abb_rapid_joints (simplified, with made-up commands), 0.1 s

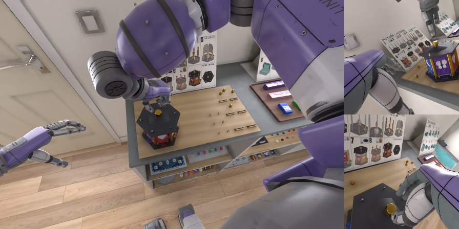R joints 116 16 -116 112 -97 100 -16, 398 -82 1030, 1 0 -100, 35 -94 1, 33, tips 15 22 125, 24 71 125, 7 71 126, -10 40 66. L joints 4 32 17 119 85 -72 -35, 366 207 993, 12 -45 -88, -67 62 -40, 96, tips 15 12 123, 21 -106 124, 4 -106 125, -13 -107 122. Torso joints 515. Base. Head -21 55. Camera 100 -25 1400, 54 -20 -82, -35 -94 0
T_ROB_R: MoveAbsJ [116.3,15.7,-115.9,112.2,-97.5,100.5,-15.9], v10, fine, tool0;
T_ROB_R: g_MoveTo 33.5;
T_ROB_R: Set_thumb [14.8,22.3,124.5];
T_ROB_R: Set_index [24.1,70.5,125.3];
T_ROB_R: Set_middle [6.7,71.2,125.8];
T_ROB_R: Set_ring [-9.9,40.2,66.0];
T_ROB_L: MoveAbsJ [3.6,32.3,16.5,119.0,84.9,-71.9,-35.0], v10, fine, tool0;
T_ROB_L: g_MoveTo 96.0;
T_ROB_L: Set_thumb [15.0,12.0,123.1];
T_ROB_L: Set_index [21.1,-105.7,124.2];
T_ROB_L: Set_middle [4.0,-106.2,125.3];
T_ROB_L: Set_ring [-12.5,-106.9,121.5];
Set_torso [514.7];
Set_base [0.0,0.0,0.0];
Set_head [-20.6,54.8];

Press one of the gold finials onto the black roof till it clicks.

T_ROB_R: MoveAbsJ [121.0,15.4,-116.5,112.7,-93.3,99.5,-17.2], v200, fine, tool0;
T_ROB_R: g_MoveTo 33.6;
T_ROB_R: Set_thumb [15.0,22.5,124.5];
T_ROB_R: Set_index [24.2,70.6,125.3];
T_ROB_R: Set_middle [6.7,71.0,125.8];
T_ROB_R: Set_ring [-9.9,40.2,66.1];
T_ROB_L: MoveAbsJ [3.5,32.2,16.3,118.8,84.8,-71.9,-35.1], v10, fine, tool0;
Set_base [0.1,0.0,0.0];
